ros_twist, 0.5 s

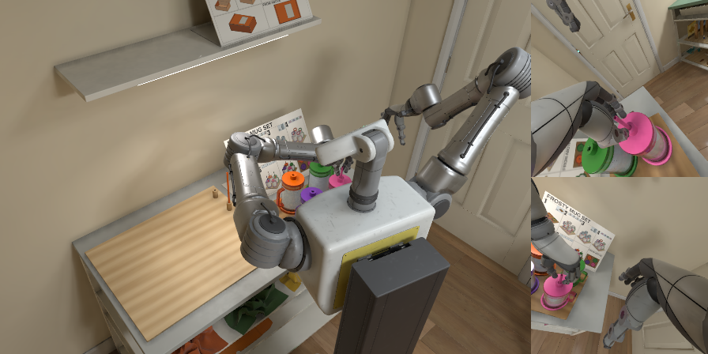R 489 -465 386, 0 0 -100, 100 0 0, 104, tips 9 -10 133, 25 112 135, 7 113 135, -11 113 131. L 546 -309 218, 1 -4 -100, -27 96 -4, 19, tips 16 -33 134, 26 -69 135, 7 -69 135, -11 -43 71. Base. Camera -547 536 1320, 69 -33 -64, -42 -91 1

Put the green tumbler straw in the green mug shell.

right_twist: {linear: {x: 0.000, y: 0.000, z: 0.000}, angular: {x: 0.00, y: 0.00, z: 0.00}}
right_gripper: {position: 0.104}
right_thumb: {thumb_x: 0.000, thumb_y: 0.000, thumb_z: 0.000}
right_index: {index_x: 0.000, index_y: 0.000, index_z: 0.000}
right_middle: {middle_x: 0.000, middle_y: 0.000, middle_z: 0.000}
right_ring: {ring_x: 0.000, ring_y: 0.000, ring_z: 0.000}
left_twist: {linear: {x: -0.002, y: 0.076, z: 0.114}, angular: {x: 0.00, y: 0.00, z: 0.00}}
left_gripper: {position: 0.023}
left_thumb: {thumb_x: 0.000, thumb_y: 0.002, thumb_z: 0.000}
left_index: {index_x: -0.001, index_y: -0.003, index_z: 0.000}
left_middle: {middle_x: 0.000, middle_y: -0.002, middle_z: 0.000}
left_ring: {ring_x: 0.000, ring_y: 0.000, ring_z: 0.000}
cmd_vel: {linear: {x: 0.000, y: 0.000}, angular: {z: 0.000}}
